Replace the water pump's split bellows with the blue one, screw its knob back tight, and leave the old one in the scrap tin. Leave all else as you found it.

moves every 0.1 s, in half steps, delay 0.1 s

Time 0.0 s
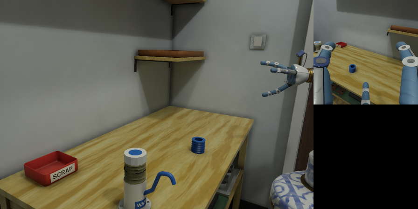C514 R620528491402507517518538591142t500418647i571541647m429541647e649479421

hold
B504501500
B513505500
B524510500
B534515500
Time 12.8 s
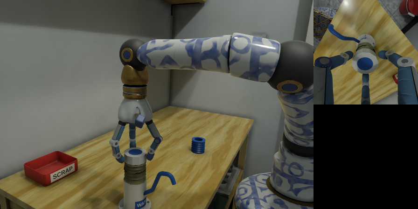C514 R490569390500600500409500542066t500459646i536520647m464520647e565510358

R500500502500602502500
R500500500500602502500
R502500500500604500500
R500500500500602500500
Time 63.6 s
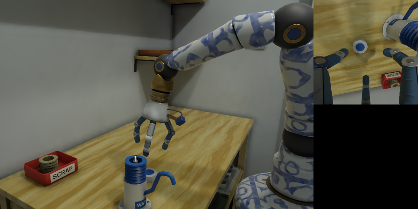C514 R499581424489599500411490455088t500448647i546526646m455526646e571492384

R498554516503456480500
R500536508501474488500
R501516504
R500504500500498500500
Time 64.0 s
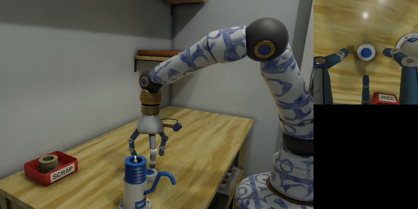C514 R499590427500600500423500436088t500448647i546526646m455526646e562497385

hold
hold
R500520500t500502500i497499500m502498500
R502540500t500508500i492496500m507495500
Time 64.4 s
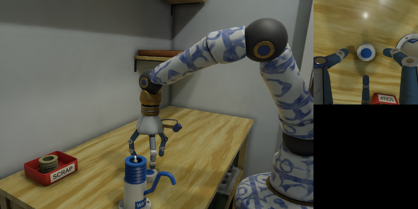C514 R499592426500600500423500436088t500448647i545526646m455526646e562498385

R500548502t500512500i489494500m510494500
R500548502t500512500i490494500m510494500e475526484
R502544500t500512500i490494500m510494500
R500534500t500504499i495497499m506497499
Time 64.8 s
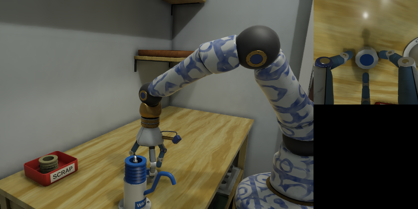C514 R499601426500600500423500436065t500460647i535520646m465520646e558501383

R500518500t500515496i481489494m519489494
Rt500503500i500500501m503499500
Rt500512497i487492496m513492496
Rt500524491i472484487m528484487
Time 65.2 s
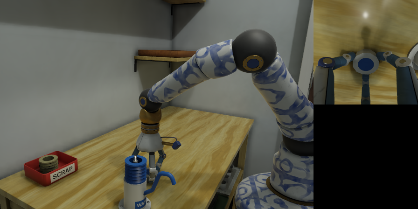C514 R499605426500600500423500436054t500466646i531518646m470518646e556503382

Rt500532486i461478477m537478478
Rt500528488i465480481m534480481
Rt500525490i468482484m531482484
Rt500523491i471483486m528483486
Rt500521492i473484488m526484488
Rt500520492i474485488m525485488
Rt500520493i475486489m525485489
Rt500519493m524486489
R500498500
R500490500500502500500
R500476500500506500500
